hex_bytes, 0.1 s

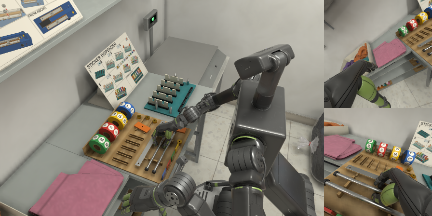R -9 983 800, -23 90 -36, -92 -7 39, 22, tips 15 29 125, 24 65 126, 7 65 126, -9 40 66, -21 39 60. L -48 772 377, 1 100 0, 95 -1 -31, 96, tips 15 12 123, 21 -106 124, 4 -106 125, -13 -107 122, -28 -104 102. Base. Camera 1792, 0 68 73, 100 0 0

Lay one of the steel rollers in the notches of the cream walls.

800800800800800800EA4800800800800800800800800800800800800800800800800800800800800800000800800800800800800800800800800800800800800800800800800
